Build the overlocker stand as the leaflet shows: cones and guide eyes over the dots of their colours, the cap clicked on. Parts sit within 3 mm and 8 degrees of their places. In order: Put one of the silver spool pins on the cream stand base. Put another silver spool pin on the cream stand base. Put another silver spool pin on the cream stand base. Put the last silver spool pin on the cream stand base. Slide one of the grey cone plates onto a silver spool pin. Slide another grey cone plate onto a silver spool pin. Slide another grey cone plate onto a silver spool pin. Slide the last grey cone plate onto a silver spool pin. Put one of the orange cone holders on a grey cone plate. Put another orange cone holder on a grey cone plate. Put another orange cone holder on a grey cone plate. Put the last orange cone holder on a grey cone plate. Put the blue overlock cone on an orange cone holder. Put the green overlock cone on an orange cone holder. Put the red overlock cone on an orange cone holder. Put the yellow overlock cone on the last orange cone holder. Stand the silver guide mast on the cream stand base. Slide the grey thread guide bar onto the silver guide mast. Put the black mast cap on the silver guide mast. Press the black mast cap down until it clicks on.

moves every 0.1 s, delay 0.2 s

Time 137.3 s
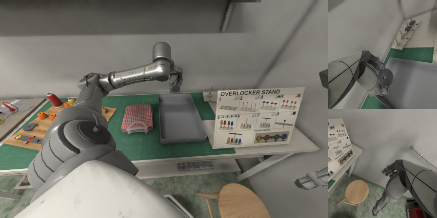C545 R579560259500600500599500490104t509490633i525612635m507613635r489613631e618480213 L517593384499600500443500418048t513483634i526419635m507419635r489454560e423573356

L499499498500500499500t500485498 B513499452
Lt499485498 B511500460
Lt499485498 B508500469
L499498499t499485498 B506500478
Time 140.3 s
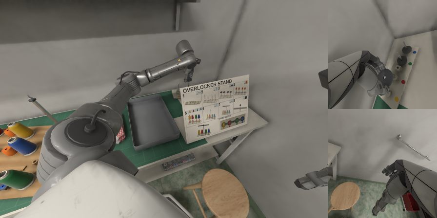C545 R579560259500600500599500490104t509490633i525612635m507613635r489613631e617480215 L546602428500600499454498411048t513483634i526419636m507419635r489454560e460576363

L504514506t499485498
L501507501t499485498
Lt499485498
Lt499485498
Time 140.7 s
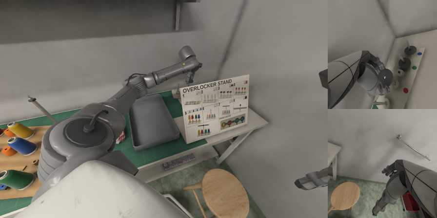C545 R579560259500600500599500490104t509490633i525612635m507613635r489613631e617480215 L549608432500600500455500411048t513483634i526419636m507419635r489454560e465579362

Lt499485498
Lt499485498
Lt499485498
L500499499t499485498
L500500500t498485498
L500502500t498485498
L500503499t498485498
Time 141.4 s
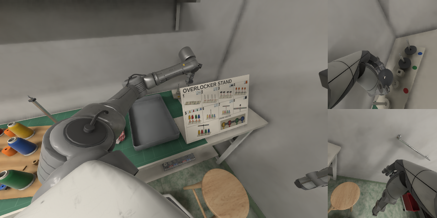C545 R579560259500600500599500490104t509490633i525612635m507613635r489613631e617480215 L549608432500600500455500411048t513483634i526419636m507419635r489454560e464579362

L500505498t498485498
L500505498t498485498
L500505499t498485498
L500504499t498485498
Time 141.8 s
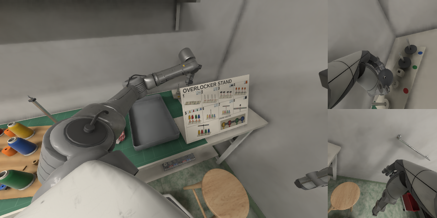C545 R579560259500600500599500490104t509490633i525612635m507613635r489613631e617480215 L549611432500600500455500411048t513483634i526419635m507419635r489454560e464580362

Lt498485498
Lt498485498
Lt498485498
Lt498485498
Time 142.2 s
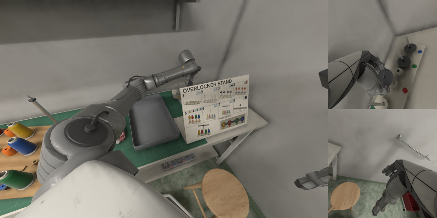C545 R579560259500600500599500490104t509490633i525612635m507613635r489613631e617480215 L549612432500600500455500411048t513483634i526419635m507419635r489454560e464581361

L500499499t498485498
L500504499t498485498
L500510498t498485498e501503499
L500518498t498485498e501506498
L499523499t498485498
L499527499t498485498
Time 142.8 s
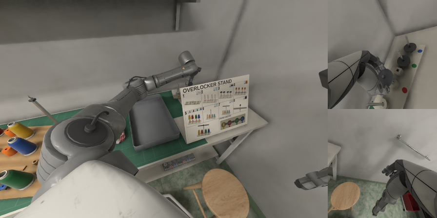C545 R579560259500600500599500490104t509490633i525612635m507613635r489613631e617480215 L549615432500600500455500411048t513483634i526419635m507419635r489454560e464582361

L500526498t498485498
L500520498t498485498
L500513499t498488498i500505499m500507498
L500507499t499495500i500502500m500503500
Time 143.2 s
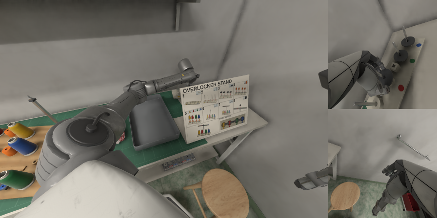C545 R579560259500600500599500490104t509490633i525612635m507613635r489613631e617480215 L549626432500600500455500411048t513483634i526419635m507419635r489454560e464587360

L500504498t500501500i500499500m500499500
hold
Li500499500m500499500
Lt500501500i500499500m500499500
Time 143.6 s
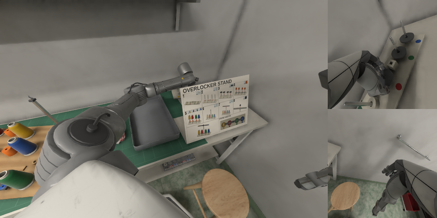C545 R579560259500600500599500490104t509490633i525612635m507613635r489613631e617480215 L549630432500600500455500411050t513485634i526418636m507418635r489454560e464589359

Lt500502500i500497500m500497500
Lt499506500i500493500m500492500r500501503
Li500492500m500492500r500502506
Lt500503500r500503507
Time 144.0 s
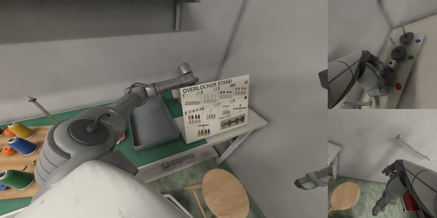C545 R579560259500600500599500490104t509490633i525612635m507613635r489613631e617480215 L549630432500600500455500411057t512487634i526414636m507414635r489454561e464589359

Lr500502507
L500496499t500501500i499498500m500498500r500501505
L500489499t500502500i499497500m500497500
L499478498r500500502
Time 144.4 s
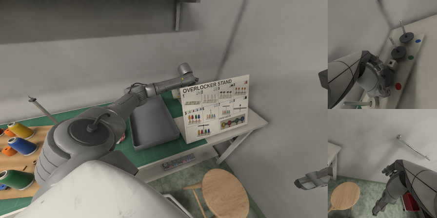C545 R579560259500600500599500490104t509490633i525612635m507613635r489613631e617480215 L549630432500600500455500411066t512490634i526409636m507409635r489457569e464589359

L498467495i500499500
L497459491500501500500
L494454485500504500500
L491454477500507500500e483480507
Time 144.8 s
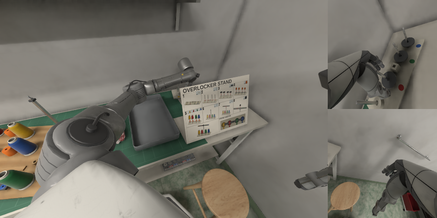C545 R579560259500600500599500490104t509490633i525612635m507613635r489613631e617480215 L548618431500600500455500411069t512492634i525406636m507406635r489457571e462584360

L488458470500510500500
L485465464499514501500
L483472459499517501500
L482478456499518500500
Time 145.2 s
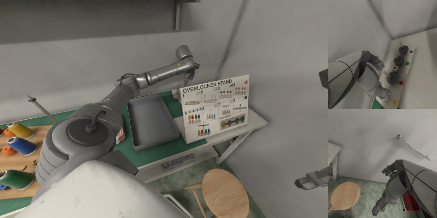C545 R579560259500600500599500490104t509490633i525612635m507613635r489613631e617480215 L544601420500600501443501418070t512492634i525406636m507406635r489457571e452577362

L482482455499518500500
L482485454499518500500
L482487454498518500500
L483489456498517501500
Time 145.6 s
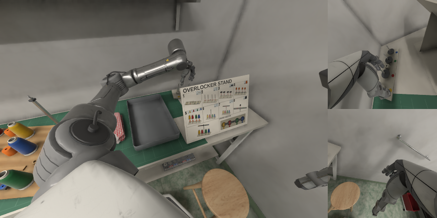C545 R579560259500600500599500490104t509490633i525612635m507613635r489613631e618480215 L537593402500600502424501435070t512492634i525406636m507406635r489457571e437575360

L484492460499516501500
L487497467499512500500
L491503477499507500500
L495507486
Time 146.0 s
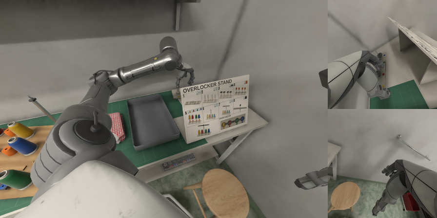C545 R579560259500600500599500490104t509490633i525612635m507613635r489613631e618481215 L530590386500600501412501452070t512492634i525406636m507406635r489457571e427572358

hold
L500501497
hold
hold
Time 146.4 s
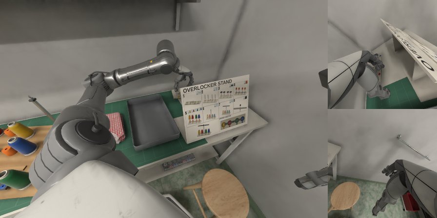C545 R579560259500600500599500490104t509490633i525612635m507613635r489613631e618480215 L529592382500600501411500455070t512492634i525406636m507406635r489457571e424573356

B499500501
B497501508
B493502518
B488503529
B483504539
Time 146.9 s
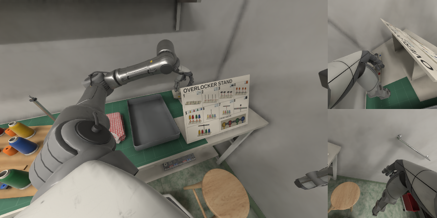C545 R579560259500600500599500490104t509490633i525612635m507613635r489613631e617480216 L528592382500600500411500455070t512492634i525406636m507406635r489457571e422573355

B479505549
B476506557
B473506565
B470507572
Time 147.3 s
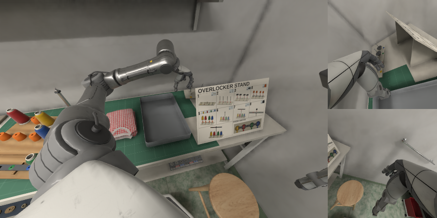C545 R579560259500600500599500490104t509490633i525612635m507613635r489613631e616480217 L528592382500600500411500455070t512492634i525406636m507406635r489457571e420573354

B468507577
B466507580
B465507583
L501499498500500500500 B465507584
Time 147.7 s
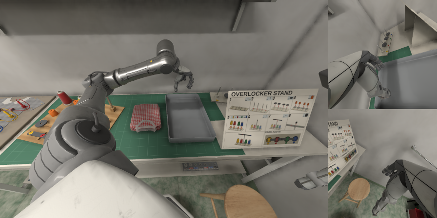C545 R579560259500600500599500490104t509490633i525612635m507613635r489613631e616480218 L529592382500600500411500455070t512492634i525406636m507406635r489457571e418573353

B465507583
B466507580
B468507577
L500498498 B470507572
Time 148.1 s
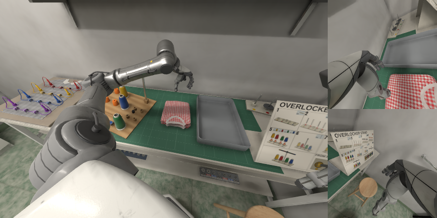C545 R579560259500600500599500490104t509490633i525612635m507613635r489613631e616480218 L529593382500600500411500455070t512492634i525406636m507406635r489457571e419573353

B473506566
B476505557
B480505549
B483504540
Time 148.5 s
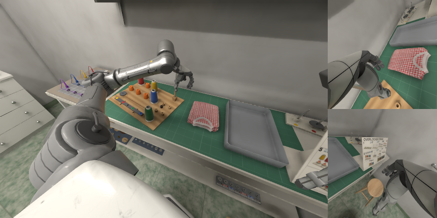C545 R579560259500600500599500490104t509490633i525612635m507613635r489613631e618481217 L529592382500600500411500455070t512492634i525406636m507406635r489457571e422573354

B488503530
B492502518
B497501508
hold
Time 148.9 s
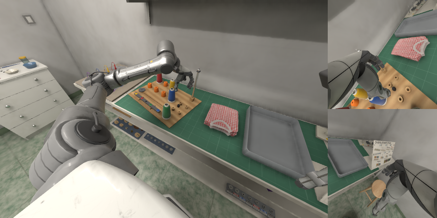C545 R579560259500600500599500490104t509490633i525612635m507613635r489613631e618481216 L529592382500600500411500455070t512492634i525406636m507406635r489457571e424573356

hold
hold
hold
hold
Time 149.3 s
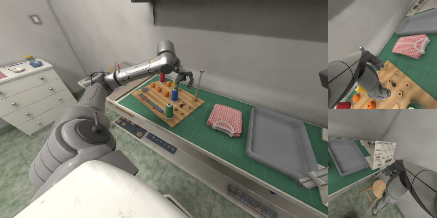C545 R579560259500600500599500490104t509490633i525612635m507613635r489613631e617481215 L529592382500600500411500455070t512492634i525406636m507406635r489457571e424573356

hold
hold
L497494502
L492490506
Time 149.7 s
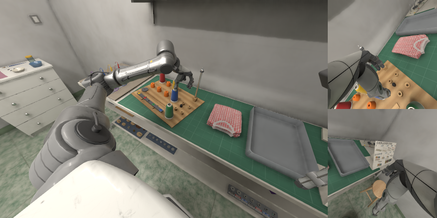C545 R579560259500600500599500490104t509490633i525612635m507613635r489613631e618480215 L529592382500600500411500455070t512492634i525406636m507406635r489457571e424573356

L482494514500501500500
L473503521500503500500
L465511529500504500500
L461515533500505500500
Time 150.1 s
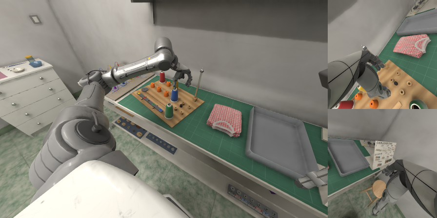C545 R579560259500600500599500490104t509490633i525612635m507613635r489613631e618480215 L524591387500600500410500456070t512492634i525406636m507406635r489457571e419570355

L459517535500505500500
L459517534501505500500
L460516534501504500500
L460516534501504501500
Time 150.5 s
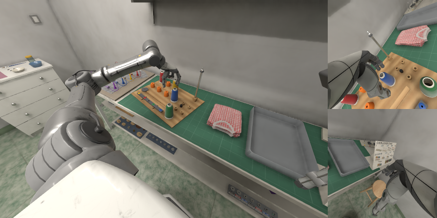C545 R579560259500600500599500490104t509490633i525612635m507613635r489613631e618481215 L508597401500600499407500462070t512492634i525406636m507406635r489457571e409569349

L460517534500505501500
L459518535500505501500
L460518535501505500500
L460518534501505500500
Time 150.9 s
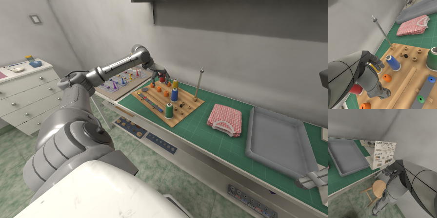C545 R579560259500600500599500490104t509490633i525612635m507613635r489613631e618481215 L491605416500600499405500469070t512492634i525406636m507406635r489457571e407569348

L460519533501504501500
L461520533501504501500
L463522531501504501500
L467522528500504501500
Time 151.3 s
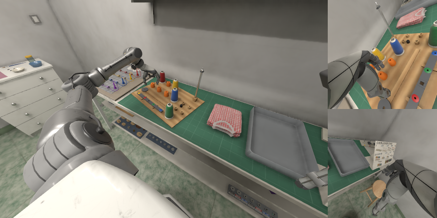C545 R579560259500600500599500490104t509490633i525612635m507613635r489613631e618481215 L474614431501600500403501475070t512492634i525406636m507406635r489457571e412573350

L477522519
L487520511
L494513504
L499504500
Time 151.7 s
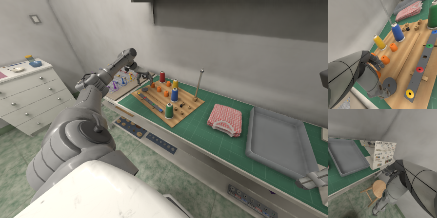C545 R579560259500600500599500490104t509490633i525612635m507613635r489613631e618481215 L462624441501600499402501480070t512492634i525406636m507406635r489457571e421575354

L501500498
hold
hold
L500503499
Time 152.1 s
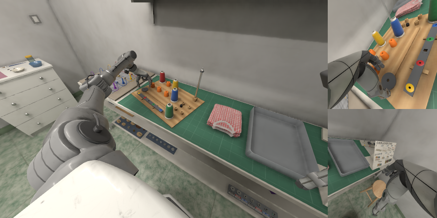C545 R579560259500600500599500490104t509490633i525612635m507613635r489613631e618481215 L461626442500600500402500479070t512492634i525406636m507406635r489457571e422575354

L500507499501501500500
L500512499
L499514500t500499500i500501500m500502500
L499513499t501495500i500504500m500505500
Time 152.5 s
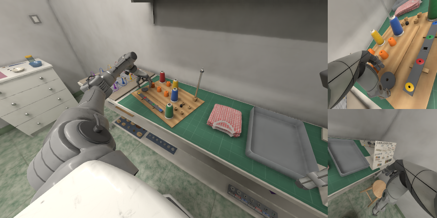C545 R579560259500600500599500490104t509490633i525612635m507613635r489613631e618481215 L461630442500600500402500480070t512492634i525406636m507406635r489457571e423577354

L501509498
L500504498i500504500m500505500
Lt501496500i500504500m500505500
Lt501496500i500505500m500505500
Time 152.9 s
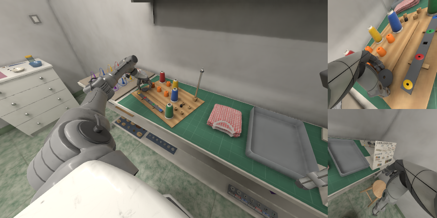C545 R579560259500600500599500490104t509490633i525612635m507613635r489613631e618481215 L460634442500600500402500480061t512487634i525410636m507411635r489457571e424579354

Lt501496500i500505500m500505500
Lt501496500i500505500m500505500
Lt500501500i500500499m500505500
Lt500498500i500501500m500501500
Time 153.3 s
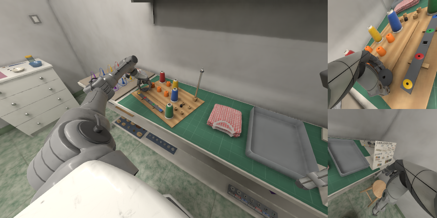C545 R579560259500600500599500490104t509490633i525612635m507613635r489613631e618481215 L460634443500600500402500480052t513485634i526415636m507418636r489457571e424579355

Lt501492499i500503499m500502499r500499498
Lt501485498i500506499m500504498r500500497
Lt501484498i499507499m500506498r500500497
Lt501485498i499508499m500508498r500500497
Lt501485498r500500497
L501497498t501486498r500500497
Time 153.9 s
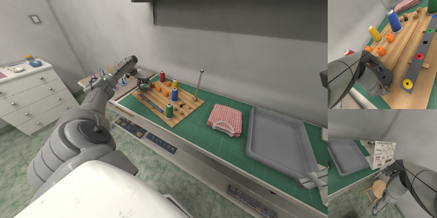C545 R579560259500600500599500490104t509490633i525612635m507613635r489613631e618481215 L460634443500600500402500480050t513483634i526416635m507418635r489457568e424579355

L502490497t501485498r500499497
L505480495t501485498r500499497
L514471489500499500500t501485498r500499497
L525466483500498500500t501485498r500499497
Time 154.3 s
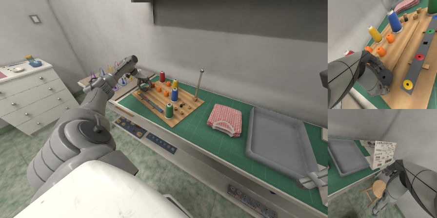C545 R579560259500600500599500490104t509490633i525612635m507613635r489613631e618481215 L461632442500600500402500480050t513483634i526416635m507418635r489456564e422578354

L535465477500497500500t501485498e483491494
L541467474500496500500t501485498r500499498
L544469472500495500500t501485498r500498499
L545471472500495499500t501485498
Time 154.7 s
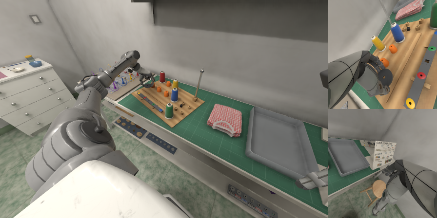C545 R579560259500600500599500490104t509490633i525612635m507613635r489613631e618481215 L472619435499600501403499477050t513483634i526416635m507418635r489455561e415574351

L545473472500496499500t501485498
L545474471500496499500t501485498
L546474471499495499500t501485498
L547474471499495499500t501485498
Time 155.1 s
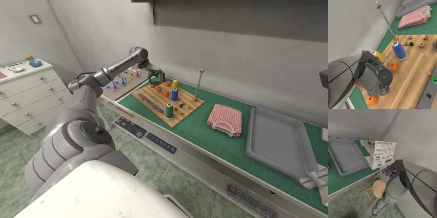C545 R579560259500600500599500490104t509490633i525612635m507613635r489613631e618481215 L491607424499600501404499470050t513483634i526416635m507418635r489453560e414572351

L546475471500496499500t501485498
L546476471500496499500t501485498
L546476471500495500500t501485498
L547476471500495500500t501485498
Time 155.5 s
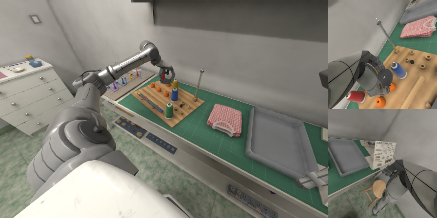C545 R579560259500600500599500490104t509490633i525612635m507613635r489613631e618480215 L510597413499600501407500464050t513483634i526416635m507418635r489453560e420571355

L547477470500496499500t500485498
L547478470500496499500t500485498
L547479470500495499500t500485498
L548481470500495500500t500485498
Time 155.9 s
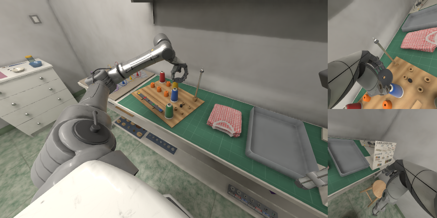C545 R579560259500600500599500490104t509490633i525612635m507613635r489613631e618480215 L529588401500600500409500458050t513483634i526416635m507418635r489453560e433570360

L549486469500495500500t500485498
L548491469500495500500t500485498
L543501473500496499500t500485498m500507499
L535511478t500485498
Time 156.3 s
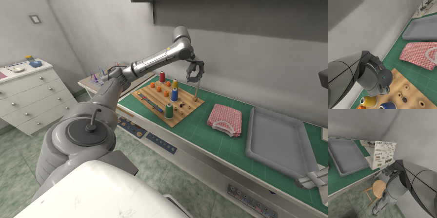C545 R579560259500600500599500490104t509490633i525612635m507613635r489613631e618480215 L550582389499600500413500451050t513483634i526416635m507418635r489453560e451570364

L521518486500499500500t500485498
L509519492t500485498
L502513496t500485498
L500504498501500499500t500485498
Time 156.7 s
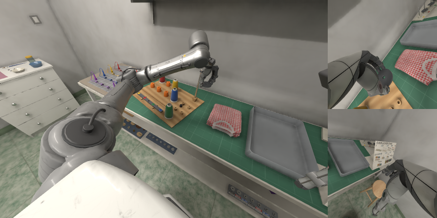C545 R579560259500600500599500490104t509490633i525612635m507613635r489613631e617480215 L561586382499600500415500448050t513483634i526416635m507418635r489453560e460573364

Lt500485498
Lt500485498
Lt500485498
Lt500485498
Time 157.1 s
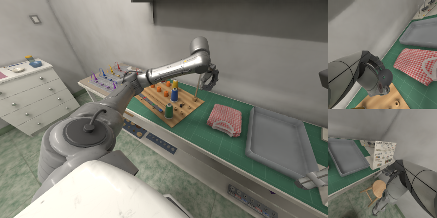C545 R579560259500600500599500490104t509490633i525612635m507613635r489613631e617480215 L562589381500600501415500448050t513483634i526416635m507418635r489453560e460575363

L499499500t500485498
Lt500485498
Lt500485498
Lt500485498
Lt500485498
Lt500485498
Lt500485498 B501500497
Lt500485498 B505499489
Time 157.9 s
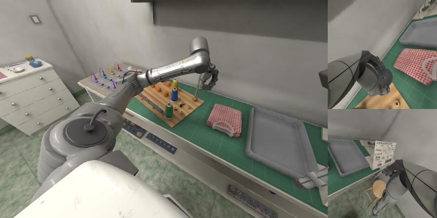C545 R579560259500600500599500490104t509490633i525612635m507613635r489613631e617480215 L562589382500600501415500448050t513483634i526416635m507418635r489453560e460575363

L500500499t500485498 B510498477
Lt500485498 B515497465
L502500499500500501500t500485498 B520496454
Lt500485498 B524494444
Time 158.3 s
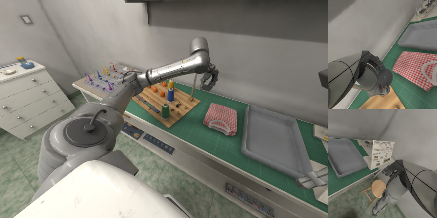C545 R579560259500600500599500490104t509490633i525612635m507613635r489613631e618481216 L563589382500600501415501448050t513483634i526416635m507418635r489453560e460575363

Lt500485498 B528493435
L501499498t500485498 B530493428
Lt500485498 B533492422
Lt500485498 B534491420
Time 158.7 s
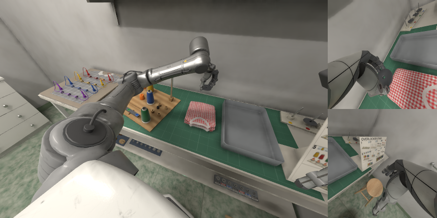C545 R579560259500600500599500490104t509490633i525612635m507613635r489613631e617481217 L562589382500600500415500448050t513483634i526416635m507418635r489453560e455575361

Lt500485498 B534491419
Lt500485498 B533492420
Lt500485498 B532492424
Lt500485498 B530492429
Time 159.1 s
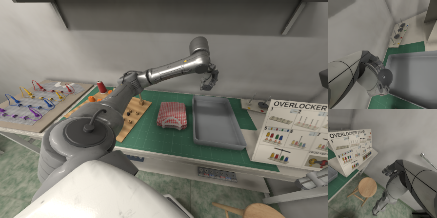C545 R579560259500600500599500490104t509490633i525612635m507613635r489613631e617480215 L562590382499600500415500448050t513483634i526416635m507418635r489453560e459575363

Lt500485498 B527493436
Lt500485498 B523495445
Lt500485498 B519496455
Lt500485498 B514497466
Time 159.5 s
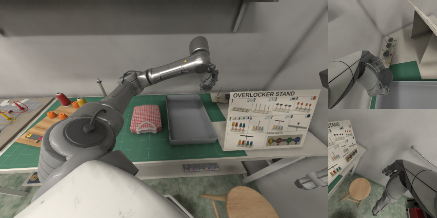C545 R579560259500600500599500490104t509490633i525612635m507613635r489613631e617480215 L562589382499600501415500448050t513483634i526416635m507418635r489453560e459575363

Lt500485498 B509498478
Lt500485498
Lt500485498
Lt500485498
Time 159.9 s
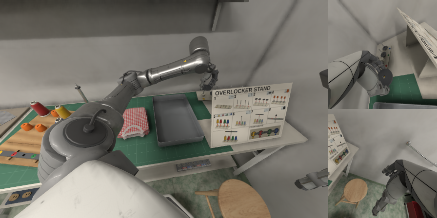C545 R579560259500600500599500490104t509490633i525612635m507613635r489613631e617480215 L562589381499600501415500448050t513483634i526416635m507418635r489453560e459575363

Lt500485498
Lt500485498
Lt500485498
Lt500485498
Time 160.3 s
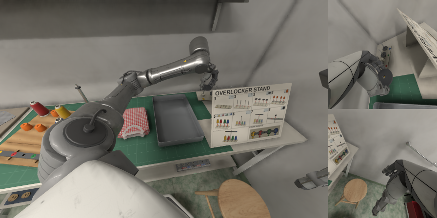C545 R579560259500600500599500490104t509490633i525612635m507613635r489613631e618480215 L562589382500600501415500448050t513483634i526416635m507418635r489453560e460575363

Lt500485498
Lt500485498
Lt500485498
Lt500485498
